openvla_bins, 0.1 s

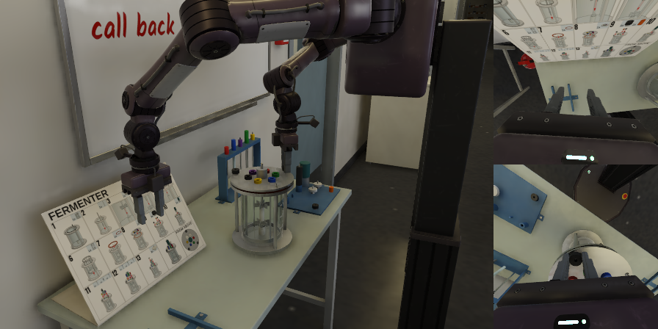R 127 9 1280, 2 94 35, 15 34 -93, 24. L -237 124 984, 1 94 35, 66 -27 70, 44. Base. Camera 691, -2 -94 -34

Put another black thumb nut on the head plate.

128 128 128 130 160 140 78 128 128 128 128 128 128 103 128 128 128
